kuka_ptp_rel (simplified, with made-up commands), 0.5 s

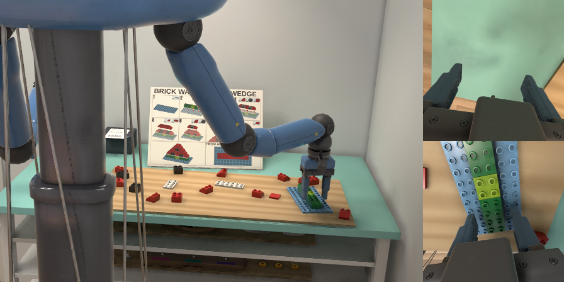R joints 57 27 68 0 -95 -62, 367 -647 50, 1 0 -100, 10 -100 0, 53. L joints -3 14 99 0 -113 3, 508 194 112, 0 0 -100, 0 -100 0, 94. Torso joints 725. Base. Camera -1308 -228 767, 95 -5 -31, -4 -100 4

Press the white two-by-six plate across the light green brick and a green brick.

R: PTP_REL {A1 -4.78, A2 -3.10, A3 8.49, A4 -0.02, A5 -5.28, A6 -5.65}
L: PTP_REL {A1 0.01, A2 0.03, A3 -0.06, A4 0.00, A5 0.02, A6 -0.01}
